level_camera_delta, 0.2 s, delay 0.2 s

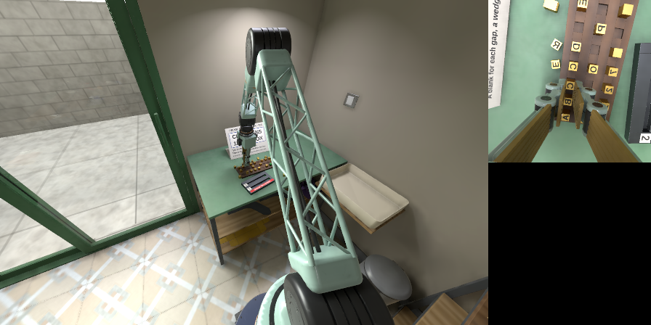R 14 753 903, 0 100 0, 44 0 -90, 13. Base. Camera 804, 0 64 77, 100 0 0

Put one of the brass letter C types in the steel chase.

R502474492500514500487 B500500500
